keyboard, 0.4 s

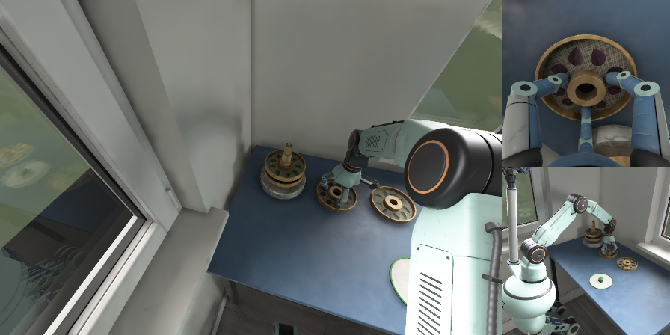R 329 638 437, -1 100 0, -92 -1 -38, 66, tips 0 -39 146, 36 21 146, -36 21 146. Base. Camera 1437, 0 75 66, 100 0 0

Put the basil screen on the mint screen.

> x12 thumb 0 5 0 index -5 -3 0 middle 5 -2 0
